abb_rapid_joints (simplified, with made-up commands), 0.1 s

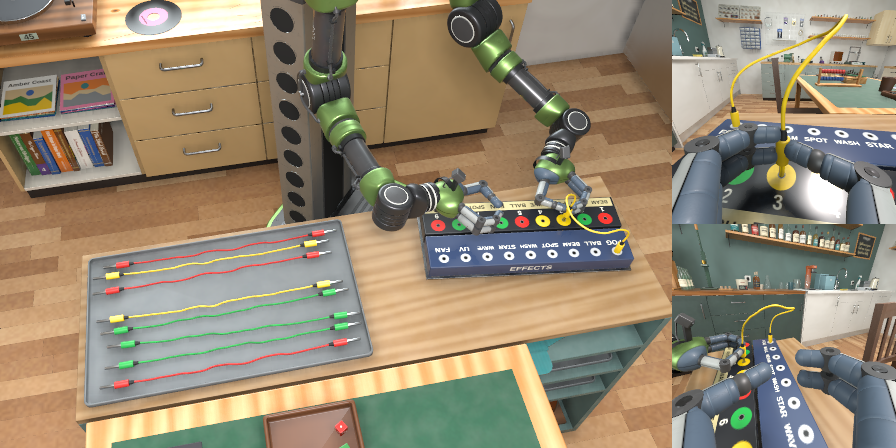R joints 36 -18 108 80 -92 -1, 488 -246 165, 95 28 -13, 29 -95 11, 23, tips 0 -20 130, 12 19 130, -12 20 130. L joints -14 18 53 86 -76 -16, 611 -109 84, 61 -78 -13, -79 -61 -6, 3, tips 0 9 125, 12 -11 131, -12 -12 130. Torso joints 617. Base. Camera 609 -1138 1269, -30 51 -81, 87 50 0
T_ROB_R: MoveAbsJ [35.6,-17.7,107.7,80.1,-92.2,-0.8], v10, fine, tool0;
T_ROB_R: g_MoveTo 22.6;
T_ROB_R: Set_thumb [0.0,-20.2,129.5];
T_ROB_R: Set_index [11.5,19.2,130.4];
T_ROB_R: Set_middle [-11.5,19.6,130.5];
T_ROB_L: MoveAbsJ [-14.0,17.8,53.4,86.2,-76.5,-15.5], v10, fine, tool0;
T_ROB_L: g_MoveTo 3.3;
T_ROB_L: Set_thumb [0.0,9.0,125.0];
T_ROB_L: Set_index [11.5,-10.7,130.7];
T_ROB_L: Set_middle [-11.5,-12.1,130.3];
Set_torso [616.8];
Set_base [0.0,0.0,0.0];

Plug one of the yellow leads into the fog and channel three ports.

T_ROB_R: MoveAbsJ [35.6,-17.6,107.6,80.1,-92.2,-0.7], v10, fine, tool0;
T_ROB_R: g_MoveTo 22.3;
T_ROB_R: Set_thumb [0.0,-20.2,129.6];
T_ROB_R: Set_index [11.5,19.1,130.5];
T_ROB_R: Set_middle [-11.5,19.5,130.6];
T_ROB_L: MoveAbsJ [-14.0,19.3,48.7,87.0,-76.3,-18.8], v200, fine, tool0;
T_ROB_L: g_MoveTo 0.0;
T_ROB_L: Set_thumb [0.0,-7.2,113.2];
T_ROB_L: Set_index [11.5,5.9,120.3];
T_ROB_L: Set_middle [-11.5,5.3,119.9];
